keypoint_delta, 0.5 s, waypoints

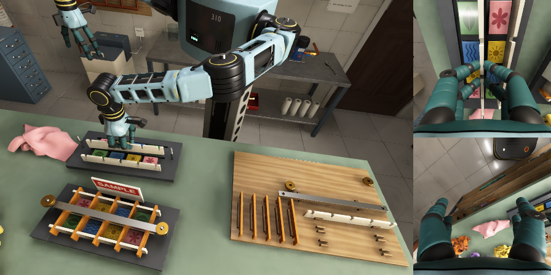R -421 404 759, 0 100 0, 80 0 -60, 112, tips 19 -66 131, 19 66 131, -19 66 131, -19 -66 131. L -231 571 457, 1 100 2, -11 2 -99, 0, tips 19 7 130, 19 -8 130, -19 -8 131, -19 8 131. Base. Camera 1500, 6 75 66, 100 -7 0

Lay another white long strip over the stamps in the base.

R500500500t500500500i500500500m500500500r500500500 L498512498505499500506499500t500483491i500528482m500531479r500471481 B500500500
